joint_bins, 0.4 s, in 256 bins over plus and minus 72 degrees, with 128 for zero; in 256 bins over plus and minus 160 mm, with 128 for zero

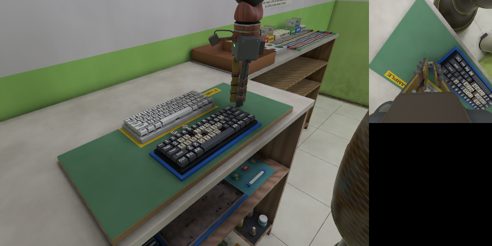R joints -19 10 40 104 0 25 141, 464 154 64, 0 0 -100, -85 53 0, 14. Torso joints 257. Camera 45 595 364, 72 -43 -54, -53 -85 -3

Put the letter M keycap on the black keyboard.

125 124 126 130 128 132 97 25 128
